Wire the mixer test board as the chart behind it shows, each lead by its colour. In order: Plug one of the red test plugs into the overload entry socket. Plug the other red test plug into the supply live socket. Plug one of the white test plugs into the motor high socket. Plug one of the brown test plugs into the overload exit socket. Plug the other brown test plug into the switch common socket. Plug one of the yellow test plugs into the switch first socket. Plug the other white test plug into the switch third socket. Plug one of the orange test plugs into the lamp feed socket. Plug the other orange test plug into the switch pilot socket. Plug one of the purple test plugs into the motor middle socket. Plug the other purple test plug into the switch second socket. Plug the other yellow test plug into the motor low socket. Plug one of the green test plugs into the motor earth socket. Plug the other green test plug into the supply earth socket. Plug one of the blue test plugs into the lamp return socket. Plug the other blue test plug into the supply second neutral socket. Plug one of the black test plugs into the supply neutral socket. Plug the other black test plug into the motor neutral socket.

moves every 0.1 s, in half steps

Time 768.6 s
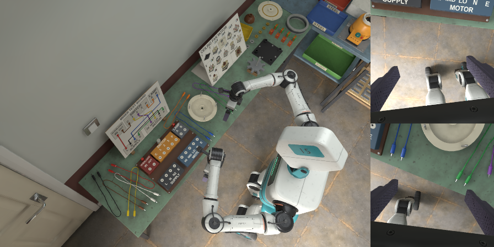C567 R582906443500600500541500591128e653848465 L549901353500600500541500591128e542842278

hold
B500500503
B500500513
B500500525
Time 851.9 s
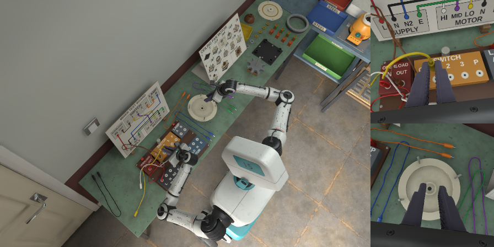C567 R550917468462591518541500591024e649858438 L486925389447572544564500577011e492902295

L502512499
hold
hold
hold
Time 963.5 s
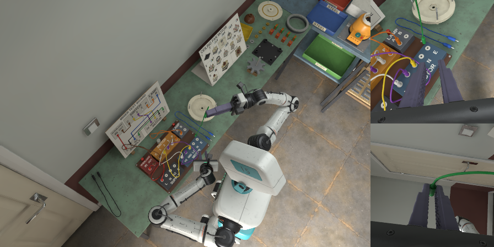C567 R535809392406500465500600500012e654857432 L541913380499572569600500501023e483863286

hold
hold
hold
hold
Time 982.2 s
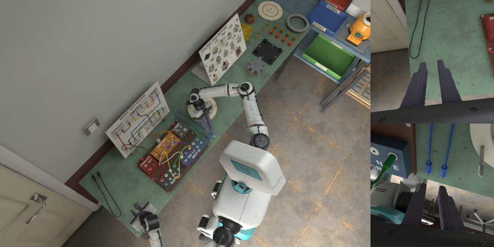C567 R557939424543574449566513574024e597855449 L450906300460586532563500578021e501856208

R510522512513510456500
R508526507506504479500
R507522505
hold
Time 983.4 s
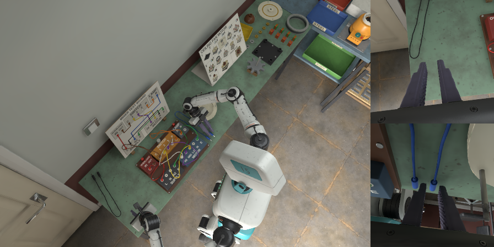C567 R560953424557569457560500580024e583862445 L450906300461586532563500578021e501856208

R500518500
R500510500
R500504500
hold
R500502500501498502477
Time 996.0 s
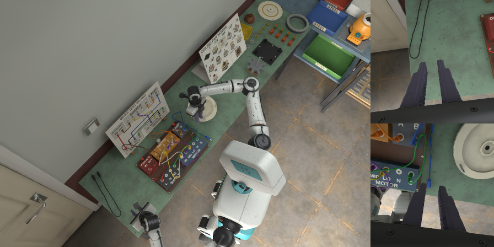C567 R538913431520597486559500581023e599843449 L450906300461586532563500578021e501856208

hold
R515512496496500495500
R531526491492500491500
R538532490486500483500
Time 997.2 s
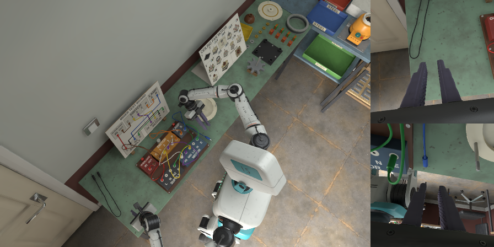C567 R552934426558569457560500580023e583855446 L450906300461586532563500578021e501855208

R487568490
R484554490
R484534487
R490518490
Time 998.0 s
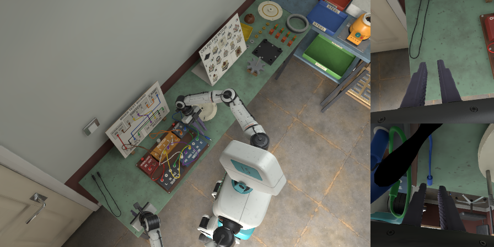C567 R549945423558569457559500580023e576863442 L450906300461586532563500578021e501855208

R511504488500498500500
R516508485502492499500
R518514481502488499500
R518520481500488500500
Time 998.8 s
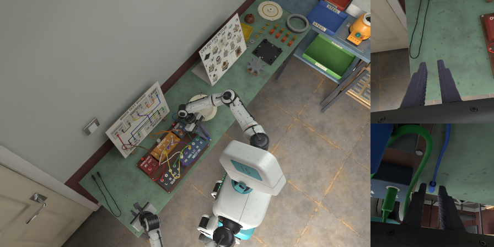C567 R555954417562569463551499586023e576865442 L450906300461586532563500578021e501856208

R502512499
hold
hold
R500502500500500500477
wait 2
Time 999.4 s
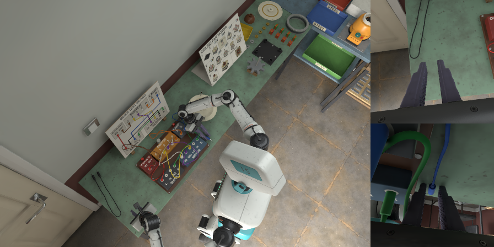C567 R555954417562569463552500586023e576866442 L450906300461586532563500578021e501856208

hold
R500502500
hold
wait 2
R499492498501500502500
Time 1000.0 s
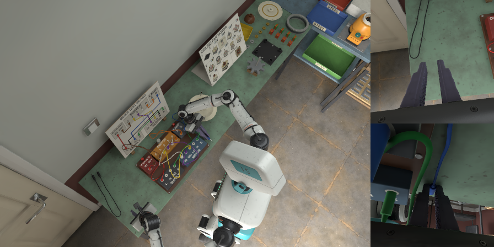C567 R555954417562569463552500586011e576866442 L450906300461586532563500578021e501856208

R497478497503500503500
R493450495504500512500
R492422493508498522500
R490400490514498533500
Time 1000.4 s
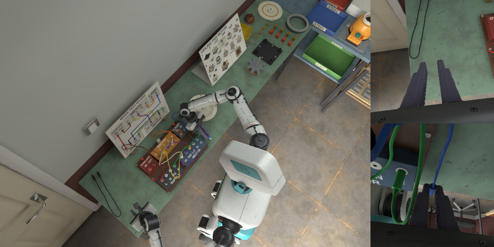C567 R554944416555577467551501586011e584858446 L450906300461586532563500578021e501856208

R486388486517500537500e584434525
R476388473518498542500e575442514
R463398460520498543500e553454506
R442422441522498546500
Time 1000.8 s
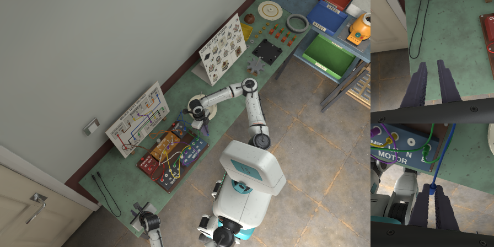C567 R548920411527594480549504587011e600846449 L450906300461586532563500578021e501856208

R424450425523496551500
R411476415524496552500
R408492412527498553500
R406498409527498553500e387476468
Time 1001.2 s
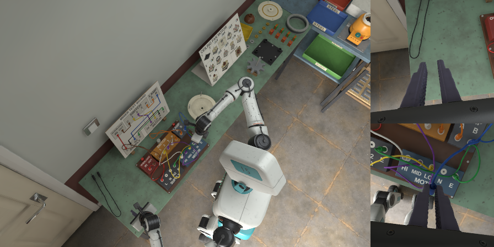C567 R530913393489599501546504589011e588841447 L450906300461586532563500578021e501856208

R406500409526496551500e368478447
R406500409525496550500
R407502410525496547500
R413512414522498544500
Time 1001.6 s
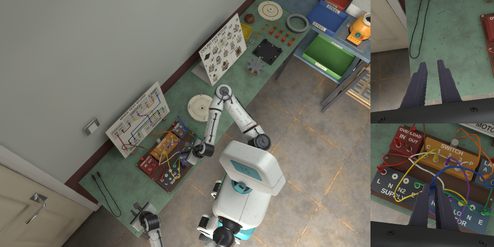C567 R509913374454587520542502591011e557838432 L450906300460586532563500578021e501856208

R420526420521498539500
R445548444514500527500e422542406
R470564473508500514500
R488552494
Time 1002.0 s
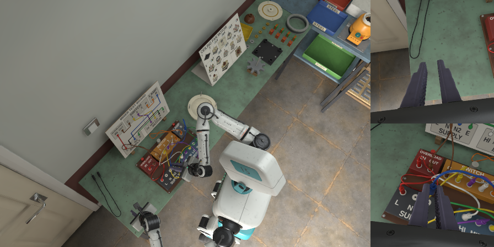C567 R497922361437572528541500591011e539846412 L450906300461586532563500578021e501856208

R498532501501500502500
R501514502
hold
hold
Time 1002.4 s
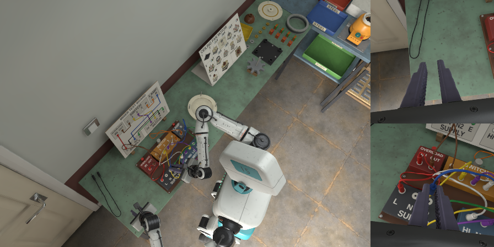C567 R496926361436572529541500591011e538850411 L450906300461586532563500578021e501856208

R514510502501500502500
R525520503
R524534501503500503500
R516542500501500502500e494526487
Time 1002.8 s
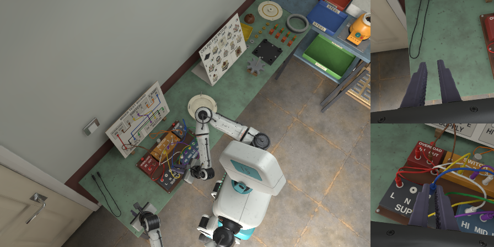C567 R500930361435570529541500591011e538854410 L450906300461586532563500578021e501856208

R507540499e497520493
R500534500e499518496
R494522499
R490512500
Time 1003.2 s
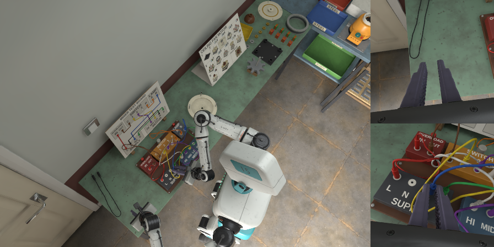C567 R501938361435570529541500591011e537857408 L450906300461586532563500578021e501856208

R487504500
R484500500
R483500501
R487500500
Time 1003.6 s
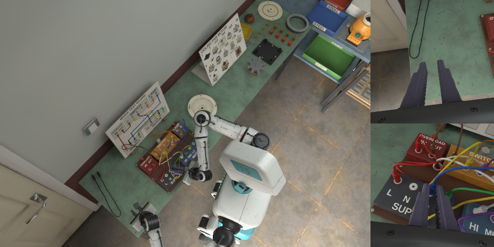C567 R497938361435570529541500591011e537857409 L450906300461586532563500578021e501856208

R492500499
R497500500
R500504500
R500508500
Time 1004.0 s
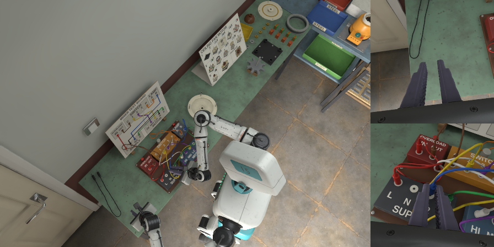C567 R496939361435570529541500591011e537858409 L450906300461586532563500578021e501856208

R500512500
R502512499
R501510502
hold
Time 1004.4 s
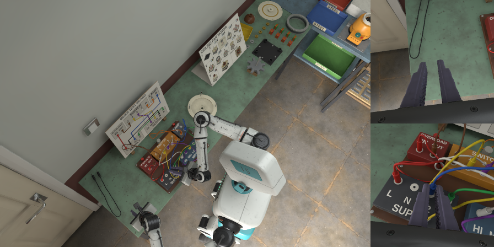C567 R496940361435570529541500591011e537859408 L450906300461586532563500578021e501856208

hold
R501512502500500497500
R504520502499500496500
R507524502498500494500e501504502
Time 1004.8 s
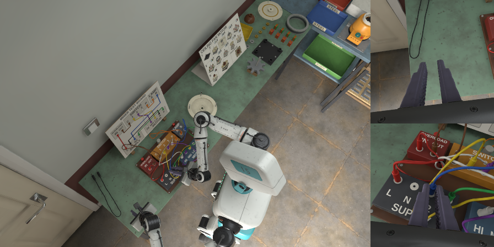C567 R496941361435570529541500591011e538860408 L450906300460586532563500578021e501856208

R510530502498500491500e500502500
R510526502500500490500e501506502
R510522502e503506503
R504512502499500496500e500500500
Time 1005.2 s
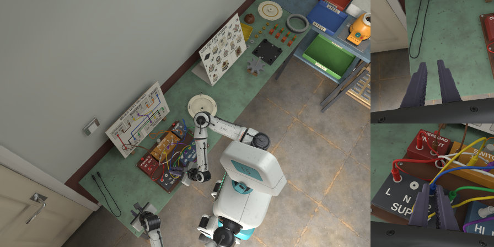C567 R496942361435571529541500591011e537860408 L450906300460586532563500578021e501856208

R501502502500502500500e499500498
R500500500
hold
R501500502500500500500
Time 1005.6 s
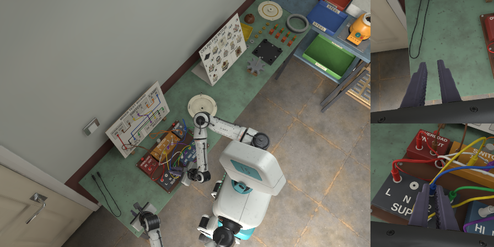C567 R496942361435570529541500591011e537860407 L450906300461586532563500578021e501856208

hold
R501500502500500500510
R500500500500500500509
hold
hold
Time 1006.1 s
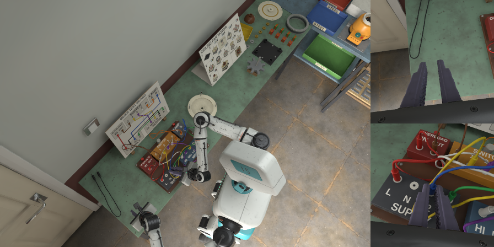C567 R496942361435570529541500591019e537860408 L450906300461586532563500578021e501856208

hold
R500500500
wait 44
R502498499
R507492497
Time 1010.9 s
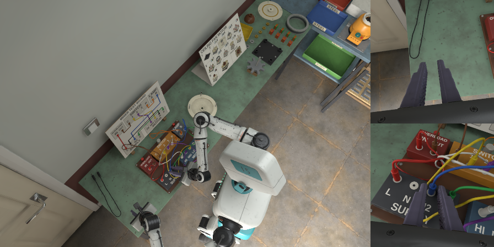C567 R497942361435570529541500591020e537860408 L450906300461586532563500578021e501856208

R516482495500500497500
R530464489493500482500
R538446487485500466500e517446540
R537422498480502459500e531426557 Le500504500
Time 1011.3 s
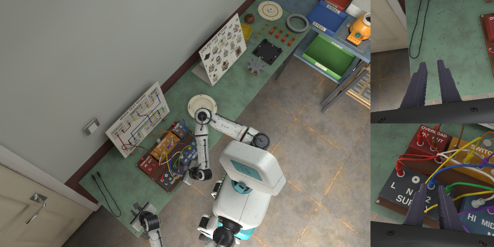C567 R502935359445580525541499591020e539853412 L450906300461586532563500578021e501856208

R534406516481504461500
R534420555486504470500
R536450592489504480500
R538474614494506489500e613480599
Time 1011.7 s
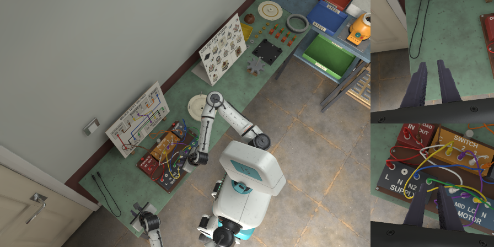C567 R510918370465592517544500590020e554841430 L450906300461586532563500578021e501856208

R540488619496508495500e623492586
R540492619500508500500e629500571
R540492619501508502500e636504557
R540494619503510503500e640510544
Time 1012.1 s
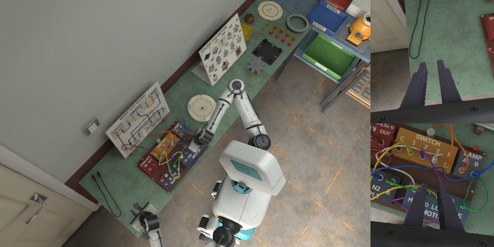C567 R519916396467593517548502588020e583841446 L450906300461586532563500578021e501856208

R539494622504510505500e643516528
R539492622505510503500
R540492619505510503500
R540494619504508505500
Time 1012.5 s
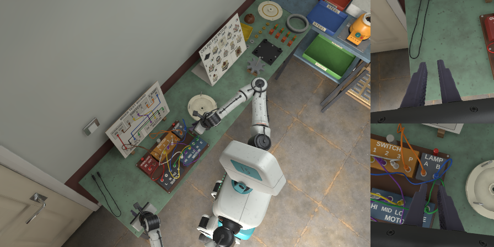C567 R528915422465591521554501584020e614846449 L450906300461586532563500578021e501857208

R539494622505508506500
R539492622507508505500
R540492619507508505500
R540494619505508503500
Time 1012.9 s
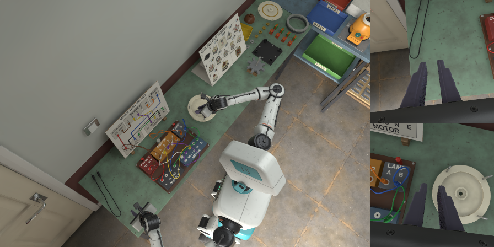C567 R537913449462589526559501581020e637851443 L450906300461586532563500578021e501857208

R540494619505508503500
R538494614505506503500e536514478
R533494602505506503500e524512486
R522494572e514510492
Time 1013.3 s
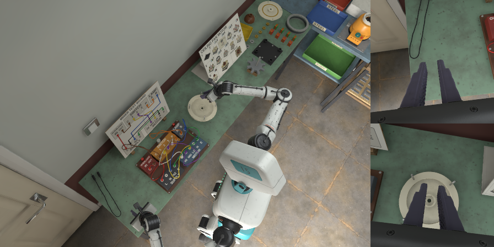C567 R545912473461587530563501578020e645854439 L450906300461586532563500578021e501856208

R514498540503502500500e507502497
R505498516
hold
hold
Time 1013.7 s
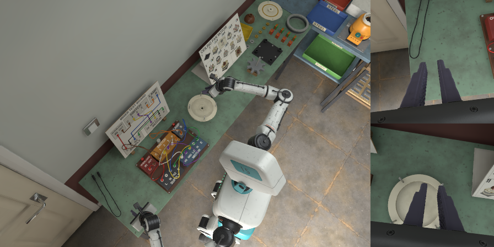C567 R547911479461587531563500578020e646854438 L450906300461586532563500578021e501857208

hold
B500500495
B500500482
R501500502 B500500465
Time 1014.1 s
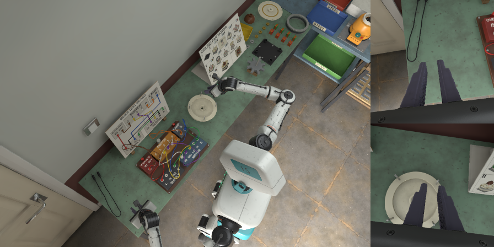C567 R553911480463587533566500575020e649854437 L450906305462586533566500575021e499856210

L500500503 B500500450
R504500502 L501500504 B500500442
B500500441
L500500500500502500500 B500500448
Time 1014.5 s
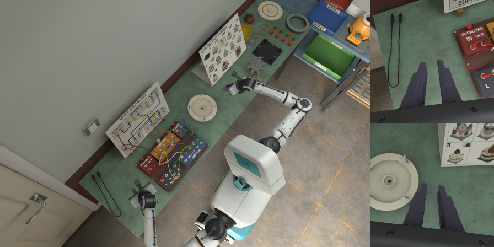C567 R583911485469587539578500563020e669854426 L451906330468586539578500563021e483857227

B500500460
R497500500 L500500497500500500500 B500500478
L500500497
R496500499 L498500496
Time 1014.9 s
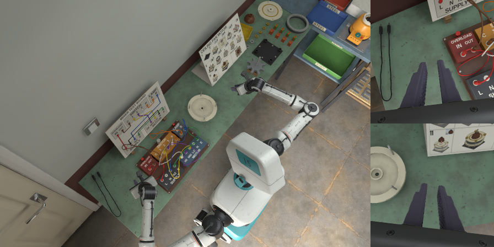C567 R593911485471586541581500558020e678854419 L452906338471586541582500558021e476857236

hold
hold
L502500501
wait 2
L500500500 E502500
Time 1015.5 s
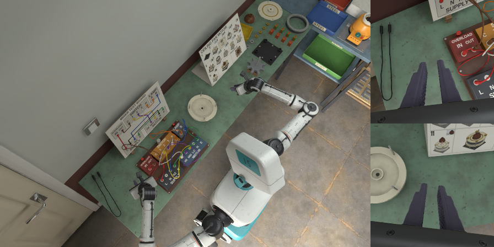C567 R592911485471587541581500558020e677854420 L452906337471586541581500558021e477856235

E517500
E541500
E558500
E556500
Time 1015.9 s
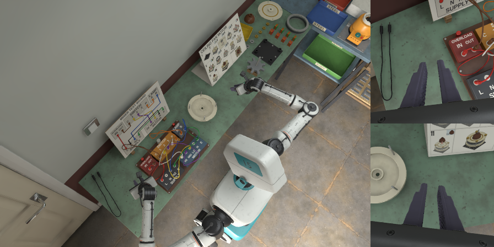C567 R592911485471587541581500558020e677854420 L452906337471586541581500558021e477856235

hold
hold
hold
hold
hold
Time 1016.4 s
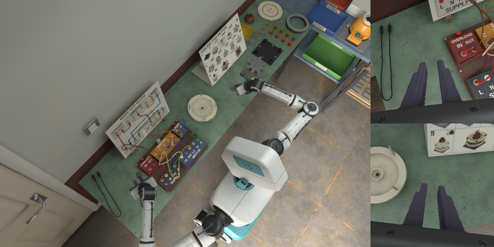C567 R592911485471587541581500558020e677854420 L452906337471586541581500558021e477856235

hold
hold
L490504500505492496503
L478512502509480492500
L463520502517464486500
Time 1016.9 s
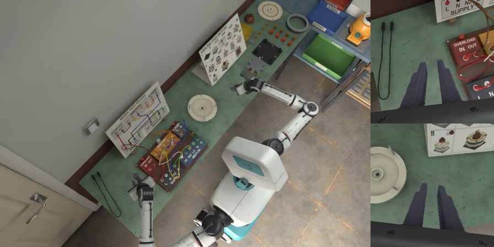C567 R592911485471587541581500558020e677854420 L449908338470586542575494566022e477857235

L448524503524450478500
L443528503528442474500
L446528503531440472500
L448526503533440471500
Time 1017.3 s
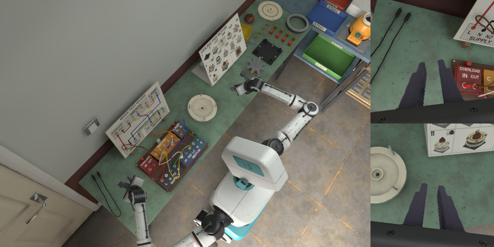C567 R592911485471587541581500558020e677854420 L436914338468582547536465587024e478860234

L448524503533440471500
L450524502533440471500
L451522504533442471500
L453522502533442468500
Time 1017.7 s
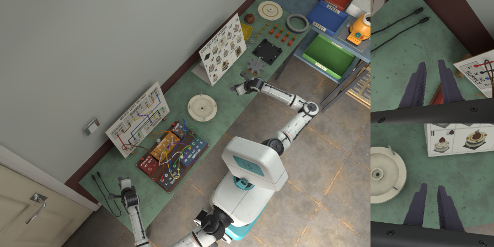C567 R592911485471587541581500558020e677854420 L426919339465578551486441580024e478863235

L454522501535442467500
L453522502535444467500e499512506
L454522504535446467500e496510511
L454524504536446465500
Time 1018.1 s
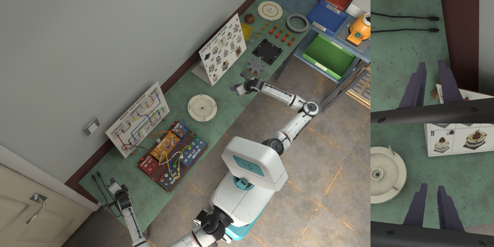C567 R592911485471587541581500558020e677854420 L415924340462574556441434547024e477866237

L454524501538446464500
L453522502537448462500
L451524504537448462500
L451526504537448462500
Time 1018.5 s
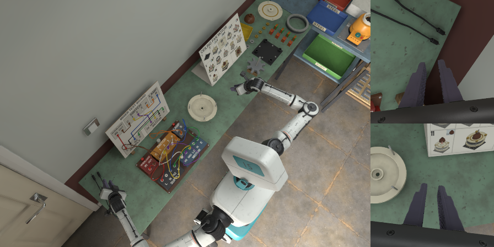C567 R592911485471587541581500558020e677854420 L405930341460569560414450500024e477871240

L449526500538450461500
L447528502538452461500
L446534503538452461500
L446542503537456462500
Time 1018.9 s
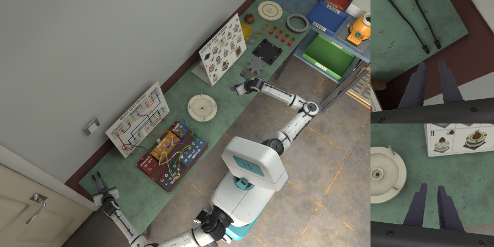C567 R592911485471587541581500558020e677854420 L393937341457564564411484457024e477878247

L450544502530464468500
L467536501518478480500
L486526501
L494512499
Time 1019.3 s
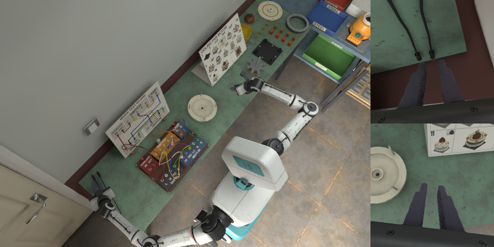C567 R592911485471587541581500558020e677854420 L387944342457562566417501444024e477884256

L499504498
hold
hold
L492502512
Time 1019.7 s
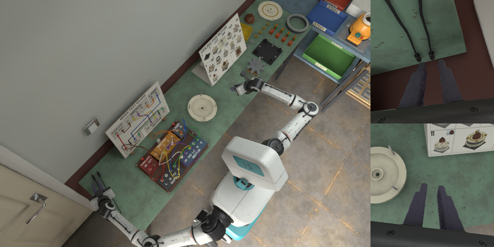C567 R592911485471587541581500558020e677854420 L387944342456562565417500444024e477884256

L483508527
L473522540
L470534542500500503500
L480538532
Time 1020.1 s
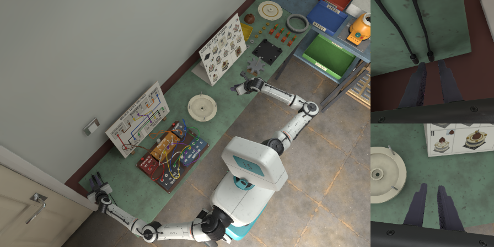C567 R592911485471587541581500558020e677854420 L382950350456561566417500445024e476886271

L490536516
L495524507500500500500
L500514503
L498506501
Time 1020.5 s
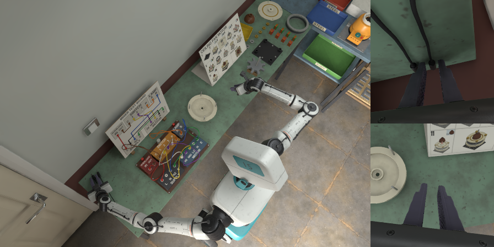C567 R592911485471587541581500558020e677854420 L381954352456561566416500445024e476887281

hold
hold
L499502498500500500476
hold
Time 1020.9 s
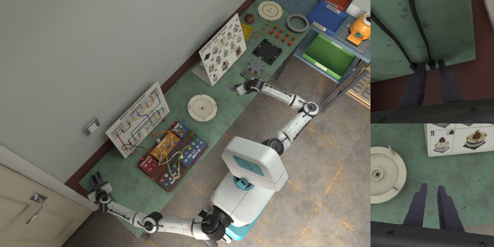C567 R592911485471587541581500558020e677854420 L381954351456561566416500445024e476887282

hold
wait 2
L500502500
hold
hold
